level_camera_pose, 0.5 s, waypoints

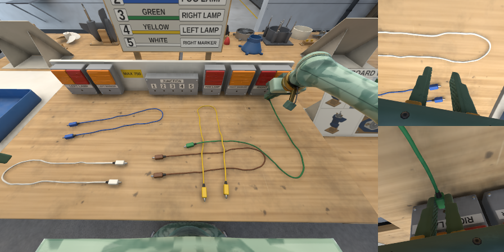R 350 382 447, 1 87 49, -100 1 1, 13. L -470 301 131, 3 99 15, -98 0 19, 29. Base. Head 0 53. Camera 428, 0 80 60, 100 0 0
R587595362501587549400501501013 L382575283503599515402500519029 B500500500 E500500

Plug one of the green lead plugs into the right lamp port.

R588596367501588548400501502000
